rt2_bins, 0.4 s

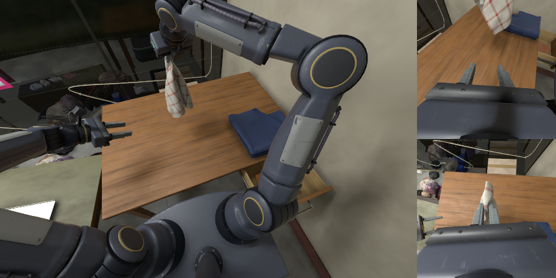R 575 -48 1210, 60 13 -79, 22 -98 0, 11. L 492 194 1002, 33 -77 -54, -92 -40 0, 50. Base. Head -17 57. Camera 39 -20 1504, 51 -16 -84, -30 -96 0

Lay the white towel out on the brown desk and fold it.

0 123 125 128 128 128 173 240 131 121 134 122 125 116 121 128 128 128 128 128
